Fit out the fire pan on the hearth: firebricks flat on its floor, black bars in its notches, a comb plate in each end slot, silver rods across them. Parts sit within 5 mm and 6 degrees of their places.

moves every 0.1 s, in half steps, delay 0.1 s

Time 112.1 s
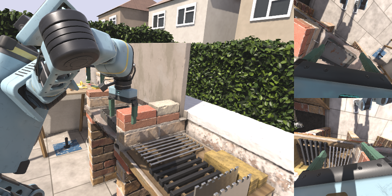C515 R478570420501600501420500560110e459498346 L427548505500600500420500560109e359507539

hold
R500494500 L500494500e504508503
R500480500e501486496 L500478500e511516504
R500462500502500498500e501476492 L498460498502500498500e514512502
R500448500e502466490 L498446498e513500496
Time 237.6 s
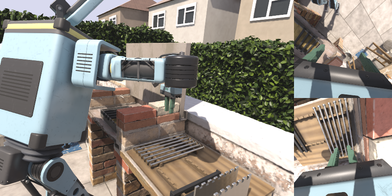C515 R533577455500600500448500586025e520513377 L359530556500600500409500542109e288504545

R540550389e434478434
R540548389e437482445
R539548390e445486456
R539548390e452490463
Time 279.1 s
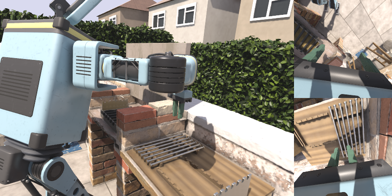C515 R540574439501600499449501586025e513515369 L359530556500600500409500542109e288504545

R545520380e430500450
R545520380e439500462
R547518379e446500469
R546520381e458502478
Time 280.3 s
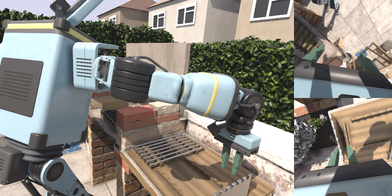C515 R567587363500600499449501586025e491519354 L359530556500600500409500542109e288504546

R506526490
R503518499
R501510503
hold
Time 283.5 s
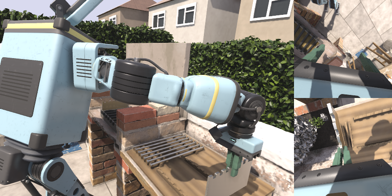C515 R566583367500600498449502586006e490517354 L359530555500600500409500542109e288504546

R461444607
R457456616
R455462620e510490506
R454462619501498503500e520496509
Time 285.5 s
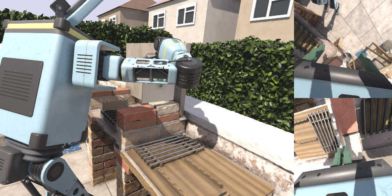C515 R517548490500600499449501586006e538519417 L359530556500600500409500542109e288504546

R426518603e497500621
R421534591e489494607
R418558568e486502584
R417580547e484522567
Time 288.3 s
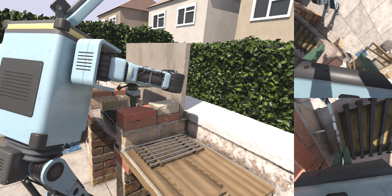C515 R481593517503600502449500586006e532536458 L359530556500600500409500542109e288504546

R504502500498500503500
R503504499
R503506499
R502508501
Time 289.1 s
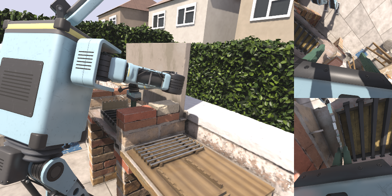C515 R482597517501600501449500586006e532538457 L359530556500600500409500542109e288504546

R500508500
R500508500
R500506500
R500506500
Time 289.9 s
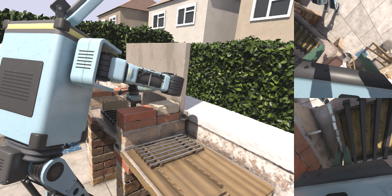C515 R482602517501600501449500586006e531540457 L359530556500600500409500542109e288504546

R500508500
R500508500
R498508499
R498506499
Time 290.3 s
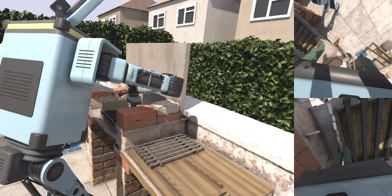C515 R482604517501600501449500586006e531541457 L359530556500600500409500542109e288504546

R500506500
R500506500
R500502500
hold
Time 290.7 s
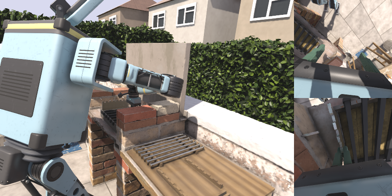C515 R482605517501600500449500586006e531542457 L359530556500600500409500542109e288504546

hold
R500498500
hold
hold
hold
R500500500500500500519
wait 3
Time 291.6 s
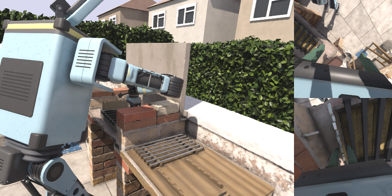C515 R482605517501600501449500586025e531542457 L359530556500600500409500542109e288504546

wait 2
R500480500500500500494
R500456500
R505424499
R516402496
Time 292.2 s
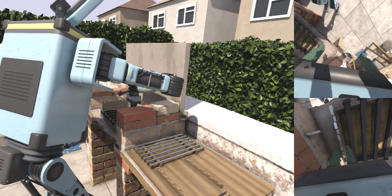C515 R482599517501600501449500586019e532538457 L359530556500600500409500542109e288504546

R543396493
R566402486
R584420471e524450435
R592436454
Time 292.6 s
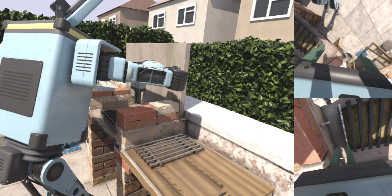C515 R491579516500600501449500586019e535531452 L359530556500600500409500542109e288504546

R589458431
R579474412
R573490399
R566500395
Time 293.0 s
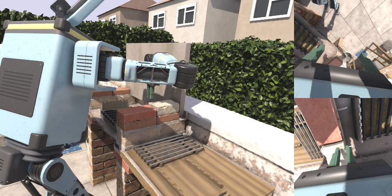C515 R512569499500600501449500586019e538523423 L359530556500600500409500542109e288505546

R561510392
R558520393
R556532392497500501500
R553542394
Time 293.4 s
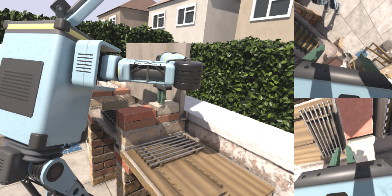C515 R525572475501600500449500586019e531517395 L359530556500600500409500542109e288505546

R547552400500500500500e446474406
R546562402e447478420
R544566405e451478434
R541568406e456480449
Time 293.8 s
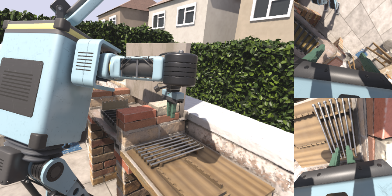C515 R536584453500600500449500586019e520512377 L359530556500600500409500542109e288504546

R537562417
R530554432
R518544457
R509536480
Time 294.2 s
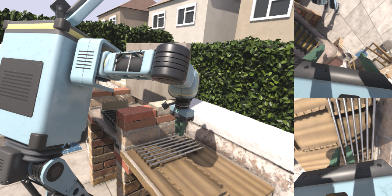C515 R543597436500600499448501586019e515509372 L359530556500600500409500542109e288504546

R503526495
R500518500
hold
R500502500
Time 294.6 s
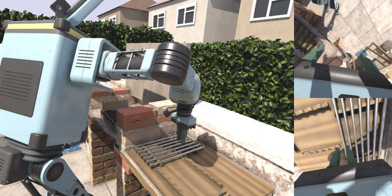C515 R544602435501600499448501586019e515509373 L359530556500600500409500542109e288504546

hold
R500502500
hold
hold
hold
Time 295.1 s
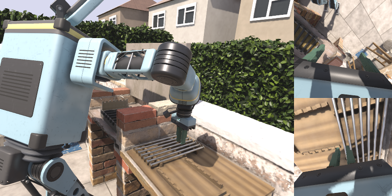C515 R544602435501600499448501586019e516510373 L359530556500600500409500542109e288504546

R502518501502500501500
R502538501502502501500
R502554501
R502562501
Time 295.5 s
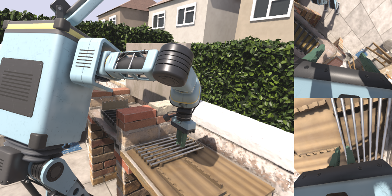C515 R544609435500600500449500586019e518511376 L359530556500600500409500542109e288504546

R500558500e518520517
R500546500e514518515
R502530501
R498520499
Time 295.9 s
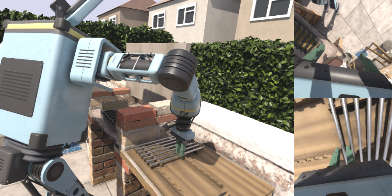C515 R544619435500600500449500586019e521514379 L359530556500600500409500542109e288504546

R500508500
hold
R500500500
hold
R500500500500500500481
hold
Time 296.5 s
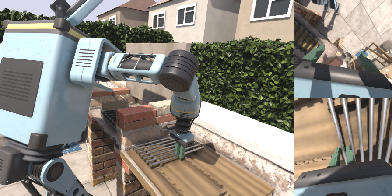C515 R544621435500600500449500586019e522515380 L359530556500600500409500542109e288504546

hold
hold
hold
hold
R500478500
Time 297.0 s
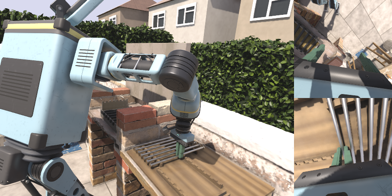C515 R544621435500600500449500586009e522515380 L359530556500600500409500542109e288504546

R500452500
R496420507
R493398517500498500500
R483388537500484500500e480490479
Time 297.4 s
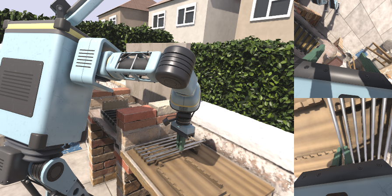C515 R543605437500600500449500586009e517510375 L359530556500600500409500542109e288504546

R477394556500470500500e496502495
R473400570500464500500e514510515
R469404577500462500500e527514530
R465410584500462500500
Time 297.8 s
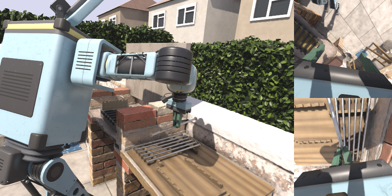C515 R538583451500600500429500571009e519512377 L359530556500600500409500542109e288504546

R461420586500464500500
R456432595500462500500
R449448602500462500500
R444466608500460500500
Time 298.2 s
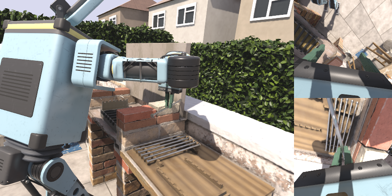C515 R528568471500600500412500548009e531517394 L359530556500600500409500542109e288504546

R441480609500460500500
R438490610500462500500e534522631
R436496609500464500500
R435498611501464498500
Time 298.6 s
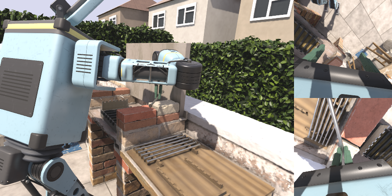C515 R514565495500600499402500521009e538522423 L359530556500600500409500542109e288504546

R435500611500462500500
R435500611502462501500
R435502611502462501500e475506627
R437506612503460499500e465502623
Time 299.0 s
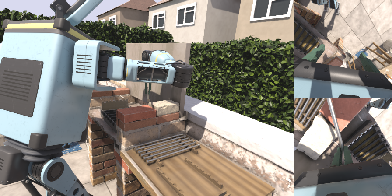C515 R500566519500600499400500493009e535525452 L359530556500600500409500542109e288504546

R441512614503460499500e455504617
R443524613500464500500e447510610
R448532613500468500500e440510602
R453548609502464501500e435516592
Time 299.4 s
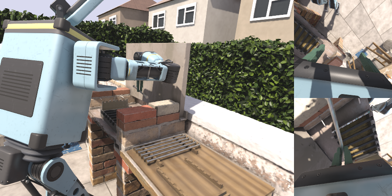C515 R488571543500600499406500466009e524527476 L359530556500600500409500542109e288505546

R459556601503462499500e434518577
R473572574503476499500e448528553
R485580545502492501500e468534527
R496566519
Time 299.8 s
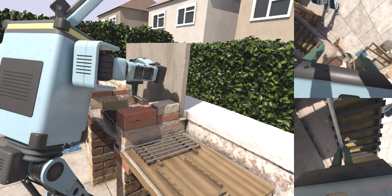C515 R480585560501600499414500449009e512532489 L359530556500600500409500542109e288504546

R501546505
R503530499
R501518498
R503508499
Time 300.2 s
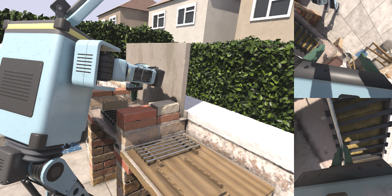C515 R481593560500600500414500449009e511536489 L359530556500600500409500542109e288504546

hold
R500500500
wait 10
R500502500
R500506500
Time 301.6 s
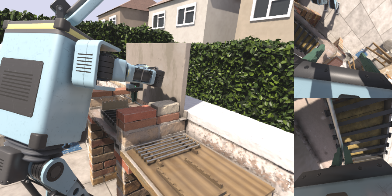C515 R481593560500600500414500449009e511536489 L359530556500600500409500542109e288504546

R500510500
R500510500
R501510498
R500510500
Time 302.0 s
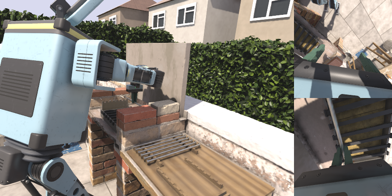C515 R481596560500600500414500449009e511537489 L359530556500600500409500542109e288504546

R500510500
R500510500
R500510500
R500510500
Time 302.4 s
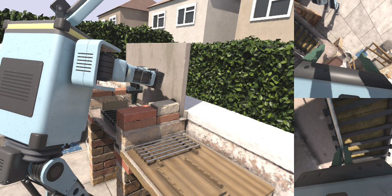C515 R481598560500600500414500449009e511539489 L359530556500600500409500542109e288504546

R500510500
R500510500
R500508500
hold
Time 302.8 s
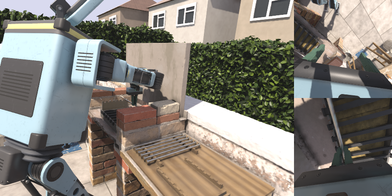C515 R481601560500600500414500449009e510540489 L359530556500600500409500542109e288504546

hold
R500500500498500499510
hold
R500500500500500500500
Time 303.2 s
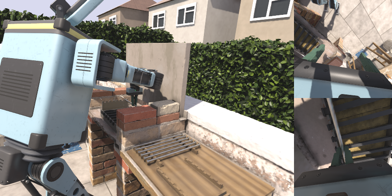C515 R481601560501600499414500449019e510540489 L359530556500600500409500542109e288504546

hold
hold
hold
R503480495
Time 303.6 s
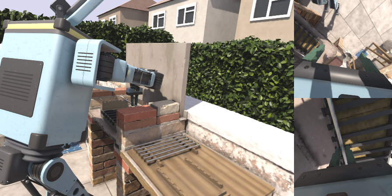C515 R481601560501600500414500449019e510540489 L359530556500600500409500542109e288504546

R507460483500504500500
R522446455500516500500
R536446422500528500500e562476437
R547444404500536500500e571474419
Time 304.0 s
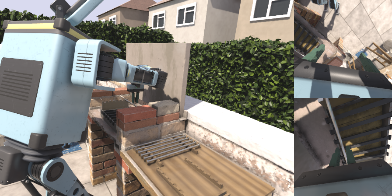C515 R484592554501600500410501456019e515537485 L359530556500600500409500542109e288504546

R549440397500538500500e567474409
R548440394497538501500e560476405
R551440393498538499500e551472400
R555448391498538499500e545474392
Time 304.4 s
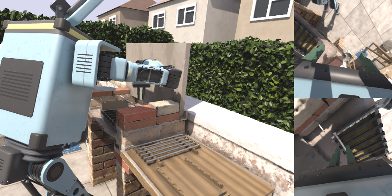C515 R496578529501600500401501486019e532530461 L359530556500600500409500542109e288504546

R555454391499540502500e537474385
R557466387497540501500
R561474387497538501500
R564484387499538502500
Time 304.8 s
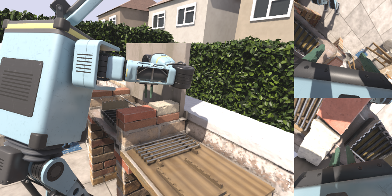C515 R508570505501600500401501515019e538525435 L359530556500600500409500542109e288504546

R565494385500540500500
R564500387498538499500
R565506389498538499500
R564516391500542500500
